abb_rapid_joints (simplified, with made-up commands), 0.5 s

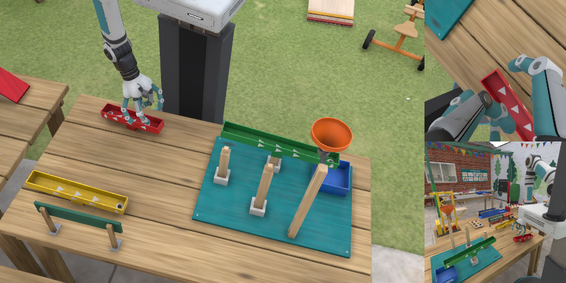R joints 8 51 135 101 26 -23, 359 67 138, 3 43 -90, 6 -90 -42, 98, tips 0 28 100, 42 -14 147, 42 58 147, -42 58 147, -43 -14 147. Torso joints 815. Base. Camera 1148 638 1193, -58 -24 -78, -45 89 6
MoveAbsJ [7.9,51.5,135.2,100.9,25.8,-23.4], v10, fine, tool0;
g_MoveTo 98.0;
Set_thumb [0.0,28.1,100.4];
Set_index [42.3,-14.1,147.1];
Set_middle [42.2,57.6,147.0];
Set_ring [-42.4,57.7,147.0];
Set_little [-42.8,-13.6,147.0];
Set_torso [815.2];
Set_base [0.0,0.0,0.0];

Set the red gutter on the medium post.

MoveAbsJ [12.0,53.5,133.7,107.4,12.7,-34.2], v200, fine, tool0;
g_MoveTo 97.8;
Set_thumb [0.0,28.1,100.3];
Set_index [42.3,-13.5,147.3];
Set_middle [42.3,57.5,147.0];
Set_ring [-42.4,57.7,146.9];
Set_little [-43.1,-13.7,147.1];
Set_base [0.1,0.1,0.0];
